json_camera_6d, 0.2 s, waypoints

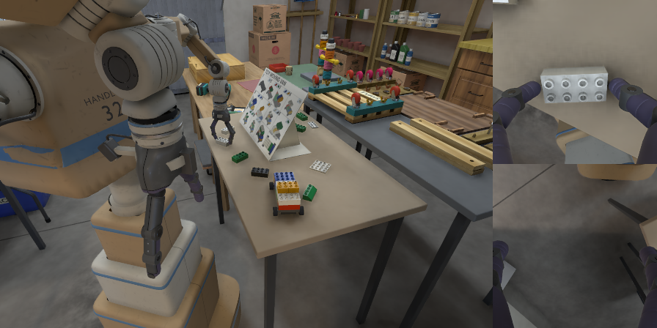R -100 92 413, 3 84 54, 25 -53 81, 126, tips 0 -74 146, 0 74 147. L -106 -113 1252, 3 84 54, 81 30 -50, 68, tips 0 42 146, 0 -42 147. Base. Camera 604, -3 -84 -54
{"right": {"position": [-0.100, 0.092, 0.413], "rotation": [-0.967, -0.113, 0.229, 0.253, -0.531, 0.809], "gripper": 0.126, "thumb": [0.000, -0.074, 0.146], "index": [0.000, 0.074, 0.147]}, "left": {"position": [-0.106, -0.113, 1.252], "rotation": [0.584, -0.452, 0.674, 0.811, 0.297, -0.504], "gripper": 0.068, "thumb": [0.000, 0.042, 0.146], "index": [0.000, -0.042, 0.147]}, "base": [0.000, 0.000, 0.000]}

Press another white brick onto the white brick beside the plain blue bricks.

{"right": {"position": [-0.100, 0.091, 0.413], "rotation": [-0.967, -0.112, 0.229, 0.253, -0.531, 0.808], "gripper": 0.126, "thumb": [0.000, -0.074, 0.146], "index": [0.000, 0.074, 0.147]}, "left": {"position": [-0.106, -0.109, 1.255], "rotation": [0.585, -0.452, 0.674, 0.811, 0.296, -0.505], "gripper": 0.060, "thumb": [0.000, 0.037, 0.146], "index": [0.000, -0.037, 0.147]}, "base": [0.000, 0.000, 0.001]}
